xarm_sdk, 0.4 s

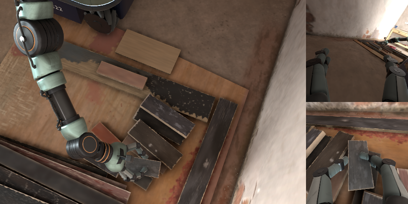R 528 -614 59, 71 17 -68, 20 -98 -3, 35, tips 0 -28 144, 12 13 142, -12 36 147. L 408 271 127, 59 -81 -7, -75 -57 32, 126, tips 0 75 145, 12 -74 147, -12 -74 147. Camera 585 -749 1085, -10 32 -94, 92 39 3
right.set_servo_cartesian([528.3, -614.0, 59.3, -177.2, -46.9, 9.6])
right.set_gripper_position(236)
right.move_thumb(0.0, -27.6, 144.3)
right.move_index(11.5, 13.2, 142.1)
right.move_middle(-11.5, 35.8, 146.9)
left.set_servo_cartesian([408.0, 270.9, 126.5, 101.7, -70.7, 24.9])
left.set_gripper_position(850)
left.move_thumb(0.0, 75.2, 145.4)
left.move_index(11.5, -74.1, 146.5)
left.move_middle(-11.5, -74.1, 146.5)

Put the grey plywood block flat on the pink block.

right.set_servo_cartesian([521.6, -590.6, 94.1, -179.2, -43.8, 11.9])
right.set_gripper_position(135)
right.move_thumb(0.0, -13.7, 140.4)
right.move_index(11.5, 14.2, 143.0)
right.move_middle(-11.5, 14.8, 142.9)
left.set_servo_cartesian([407.9, 270.9, 126.5, 101.9, -70.7, 24.7])
